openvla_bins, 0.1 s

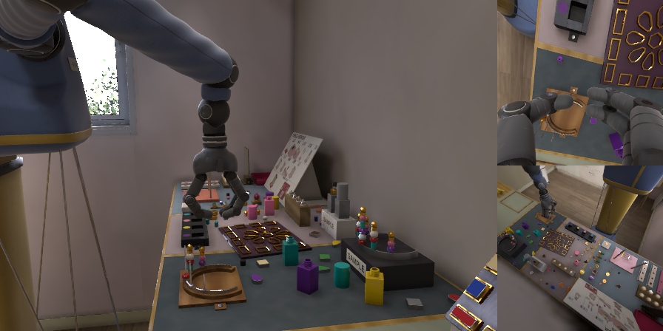R -79 130 960, 1 99 14, 94 -6 33, 20, tips 0 -22 158, 15 20 160, -15 20 160. Camera 393, -1 -99 -15

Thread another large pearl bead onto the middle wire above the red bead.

135 129 146 128 125 128 34 128 128 128 128 128 128 128 128 128
